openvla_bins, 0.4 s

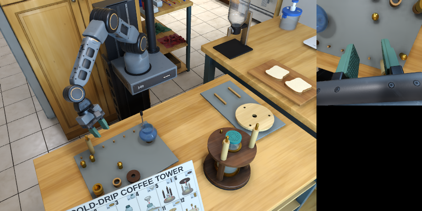R -238 104 1045, 47 80 38, -54 60 -58, 41. Base. Camera 1837, -7 -72 -69

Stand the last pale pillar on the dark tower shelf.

76 132 154 135 118 132 111 128 128 128
